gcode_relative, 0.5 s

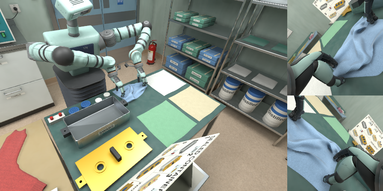R 444 99 863, 1 0 -100, 100 0 1, 56, tips 13 5 105, 18 73 105, 3 73 105. L 444 285 860, 1 0 -100, -100 0 -1, 40, tips 13 -13 104, 18 -66 105, 4 -66 105. Base. Camera 1123 -320 1517, -56 52 -65, 64 76 6

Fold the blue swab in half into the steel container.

T2 G91 G1 X0.0 Y0.0 Z0.0 A0.0 B0.0 C0.0 S23.4
T2 M100 (thumb) 0.1 -4.0 0.0
T2 M100 (index) 0.0 6.6 0.0
T2 M100 (middle) 0.0 6.7 0.0
